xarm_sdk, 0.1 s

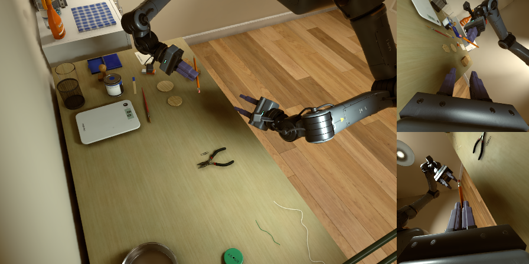R 441 60 925, -56 74 -37, 32 -22 -92, 7. L 339 238 901, 29 -93 -22, -61 -35 71, 34. Base. Camera 775 867 1611, -26 -60 -75, -91 40 0
right.set_servo_cartesian([441.5, 60.4, 925.3, -112.0, -6.6, 40.0])
right.set_gripper_position(59)
left.set_servo_cartesian([339.1, 237.9, 900.9, 107.1, -42.1, 5.4])
left.set_gripper_position(308)
base.move(0.0, 0.0, 0.0)

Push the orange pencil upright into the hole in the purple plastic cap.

right.set_servo_cartesian([429.8, 50.3, 929.5, -113.0, -10.8, 47.6])
right.set_gripper_position(1)
left.set_servo_cartesian([365.7, 198.9, 911.9, 100.3, -41.0, 3.0])
base.move(0.0, 0.1, 0.0)
